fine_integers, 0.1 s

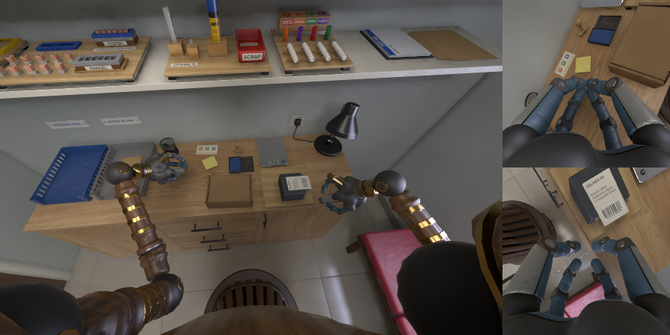R 454 -371 980, 29 30 -91, 30 -93 -21, 35, tips 0 -27 179, 28 0 179, 0 28 179, -28 0 179. L 661 267 1009, 54 -51 -67, -54 -82 19, 6, tips 0 13 180, 13 0 180, 0 -13 179, -13 0 179. Base. Head -5 55. Camera 107 -9 1755, 57 -5 -82, -9 -100 0
45351,-37141,97972,-28059,-3751,-4934,3547,0,-2738,17911,2764,-5,17874,14,2768,17908,-2793,-22,17907,66108,26663,100938,24816,-6255,9964,649,0,1271,17953,1285,-33,17964,-7,-1338,17920,-1322,-14,17929,0,0,0,-875,9600

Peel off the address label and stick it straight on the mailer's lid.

45648,-37172,97893,-27845,-4420,-5347,3551,0,-2686,17916,2693,-4,17884,13,2721,17931,-2722,-21,17917,66029,26714,100958,24812,-6246,9964,496,0,1209,17917,1115,-33,17847,-3,-1242,17941,-1245,-15,17900,-9,4,0,-871,9602
